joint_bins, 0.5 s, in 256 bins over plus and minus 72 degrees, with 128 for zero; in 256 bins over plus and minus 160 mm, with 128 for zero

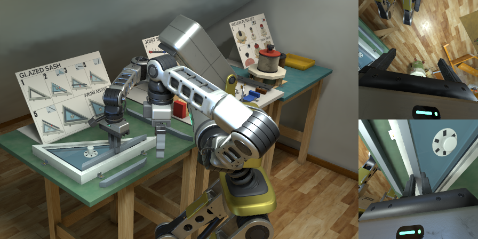R joints 95 44 -94 119 -86 89 29, 370 -146 61, -1 -2 -100, 71 -70 0, 16. L joints 10 128 36 121 -32 102 -133, 229 253 319, 0 0 -100, 0 100 0, 110. Torso joints 266. Base. Camera 290 1282 906, -10 -89 -45, -100 8 6

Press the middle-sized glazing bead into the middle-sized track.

126 130 127 130 125 125 128 1 128 128 128 128 128 128 128 255 128 128 128 128
